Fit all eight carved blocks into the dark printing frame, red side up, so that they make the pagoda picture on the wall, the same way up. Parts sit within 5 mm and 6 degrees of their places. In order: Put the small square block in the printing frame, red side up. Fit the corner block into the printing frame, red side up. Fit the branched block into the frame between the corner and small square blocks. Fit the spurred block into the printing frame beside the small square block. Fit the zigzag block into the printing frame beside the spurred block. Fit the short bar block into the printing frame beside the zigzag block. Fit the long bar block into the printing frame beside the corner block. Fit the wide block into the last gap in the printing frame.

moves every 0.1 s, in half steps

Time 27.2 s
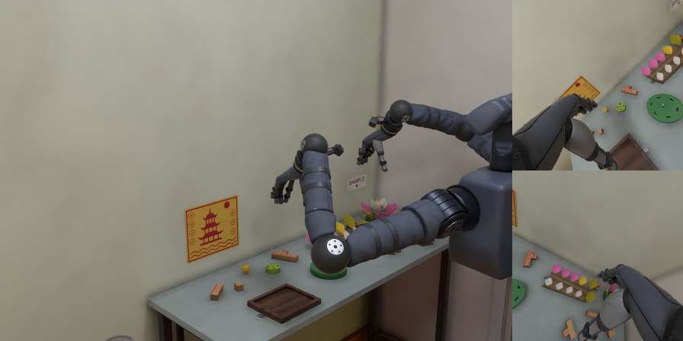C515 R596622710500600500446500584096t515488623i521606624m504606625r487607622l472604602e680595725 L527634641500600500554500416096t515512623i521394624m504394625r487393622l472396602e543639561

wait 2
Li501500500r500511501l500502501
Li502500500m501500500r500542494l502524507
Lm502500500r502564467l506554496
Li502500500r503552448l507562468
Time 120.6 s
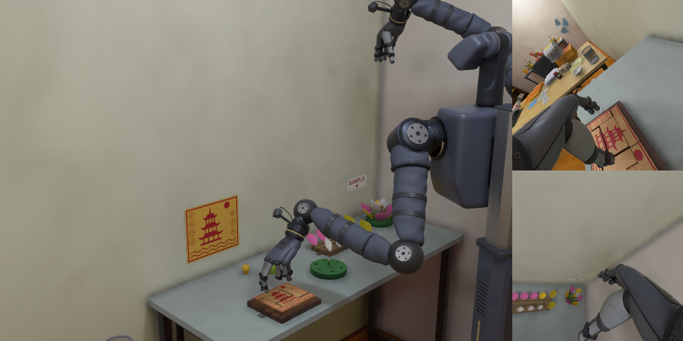C515 R608536734500600500479500598096t515488623i521606624m504606625r487607622l472604602e686521701 L512686620500600500574500568082t514502624i524405626m507405625r490460561l478460554e597655593

L472426455500540500500r500500502
L461438437500554498500r500500502
L456448431500554500500r500500502
L459456435500546502500r500500502
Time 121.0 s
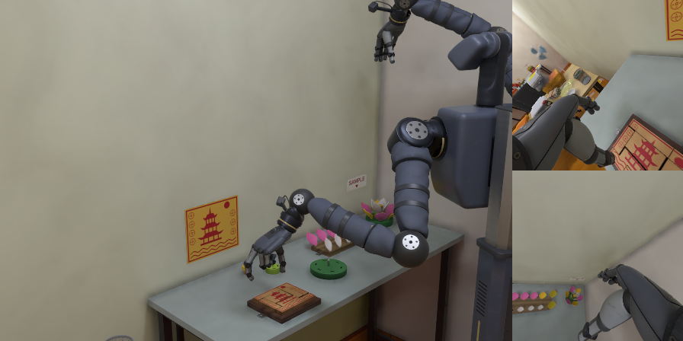C515 R608535733500600500479500598096t515488623i521606624m504606625r487607622l472604602e687521701 L505672608501600500592500539082t515502624i524405626m507405625r490460564l479461559e595644579

L467468448500528502500r500500502
L477478465
L490488483
L497496494
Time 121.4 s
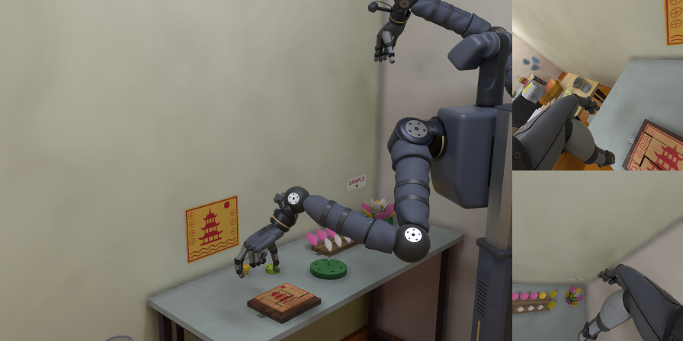C515 R608536734500600500479500598096t515488623i521606624m504606625r487607622l472604602e687521701 L499667600500600500596500527082t515502624i524405626m507405625r490460566l479460559e594638573

hold
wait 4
L500502500
hold
hold
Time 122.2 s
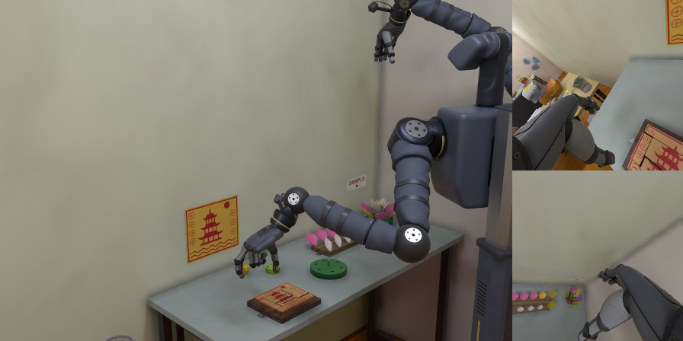C515 R608536734500600500480500598096t515488623i521606624m504606625r487607622l472604602e687521701 L499667600500600500596500527082t515502624i524405626m507405625r490460566l479460559e594638574

hold
hold
hold
hold
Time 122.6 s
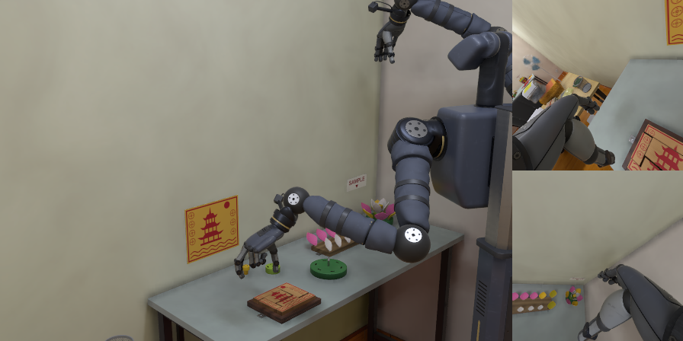C515 R608536734500600500479500598096t515488623i521606624m504606625r487607622l472604602e687521701 L499667600500600500596500527082t515502624i524405626m507405625r490460566l479460559e594638574

hold
hold
hold
hold
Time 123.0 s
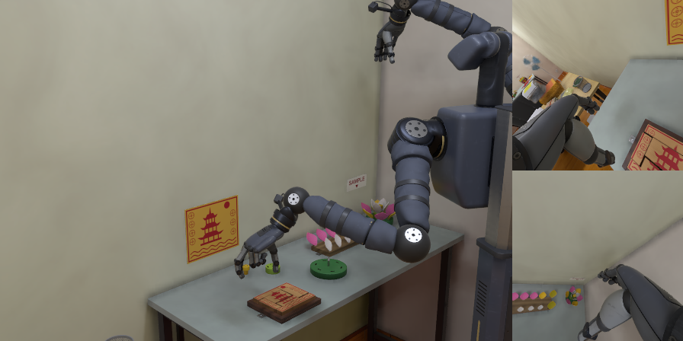C515 R608536734500600500479500598096t515488623i521606624m504606625r487607622l472604602e686521701 L499667600500600500596500527082t515502624i524405626m507405625r490460566l479460559e594638574

done
